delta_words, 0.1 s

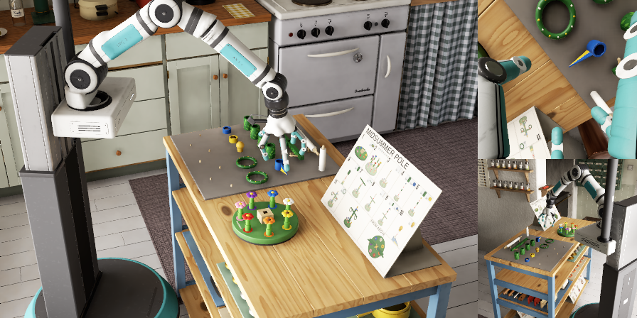R 143 1124 1992, 15 98 12, 93 -18 33, 106, tips 0 -65 147, 112 -37 130, 35 48 147, -35 48 147, -112 -37 130. Base. Camera 2073, 0 50 86, 100 1 0

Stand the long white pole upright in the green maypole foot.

R left 1 up 4 away 52 tipaway 2 tipright 2 close 18t500508500i500501500m493491500r507491500l500500500 B500500500
